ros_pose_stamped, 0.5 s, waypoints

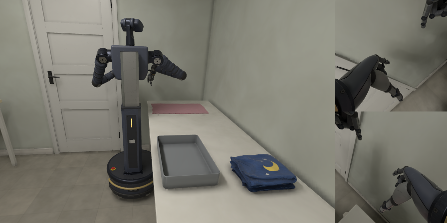R 459 -182 190, 8 2 -100, 96 25 9, 72, tips 15 -12 123, 15 106 123, 6 43 75, -10 40 66, -21 39 60. L 460 39 190, 8 -2 -100, -97 23 -8, 72, tips 15 12 123, 15 -105 124, 6 -44 75, -10 -40 66, -21 -39 60. Base. Camera -1537 -78 592, 93 -15 -35, -15 -99 4
right_pose: {position: {x: 0.4594, y: -0.1819, z: 0.1902}, orientation: {x: 0.611, y: 0.790, z: 0.035, w: 0.025}}
right_gripper: {position: 0.0719}
right_thumb: {thumb_x: 0.0150, thumb_y: -0.0124, thumb_z: 0.1230}
right_index: {index_x: 0.0149, index_y: 0.1057, index_z: 0.1233}
right_middle: {middle_x: 0.0058, middle_y: 0.0434, middle_z: 0.0745}
right_ring: {ring_x: -0.0102, ring_y: 0.0402, ring_z: 0.0657}
right_little: {little_x: -0.0214, little_y: 0.0393, little_z: 0.0600}
left_pose: {position: {x: 0.4603, y: 0.0392, z: 0.1898}, orientation: {x: -0.618, y: 0.785, z: -0.032, w: 0.027}}
left_gripper: {position: 0.0716}
left_thumb: {thumb_x: 0.0153, thumb_y: 0.0122, thumb_z: 0.1228}
left_index: {index_x: 0.0150, index_y: -0.1052, index_z: 0.1238}
left_middle: {middle_x: 0.0065, middle_y: -0.0438, middle_z: 0.0747}
left_ring: {ring_x: -0.0099, ring_y: -0.0404, ring_z: 0.0662}
left_little: {little_x: -0.0214, little_y: -0.0394, little_z: 0.0598}
base: {forward: 0.0000, left: 0.0000, turn_left: 0.000}

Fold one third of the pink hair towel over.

right_pose: {position: {x: 0.4590, y: -0.1824, z: 0.1908}, orientation: {x: 0.611, y: 0.790, z: 0.036, w: 0.026}}
right_gripper: {position: 0.0714}
right_thumb: {thumb_x: 0.0158, thumb_y: -0.0122, thumb_z: 0.1231}
right_index: {index_x: 0.0149, index_y: 0.1056, index_z: 0.1233}
right_middle: {middle_x: 0.0058, middle_y: 0.0433, middle_z: 0.0744}
right_ring: {ring_x: -0.0103, ring_y: 0.0403, ring_z: 0.0657}
right_little: {little_x: -0.0205, little_y: 0.0394, little_z: 0.0601}
left_pose: {position: {x: 0.4590, y: 0.0388, z: 0.1900}, orientation: {x: -0.617, y: 0.786, z: -0.033, w: 0.030}}
left_thumb: {thumb_x: 0.0152, thumb_y: 0.0121, thumb_z: 0.1225}
left_index: {index_x: 0.0156, index_y: -0.1058, index_z: 0.1240}
left_middle: {middle_x: 0.0065, middle_y: -0.0437, middle_z: 0.0746}
left_ring: {ring_x: -0.0101, ring_y: -0.0398, ring_z: 0.0669}
left_little: {little_x: -0.0209, little_y: -0.0388, little_z: 0.0605}
base: {forward: 0.0005, left: 0.0000, turn_left: -0.051}
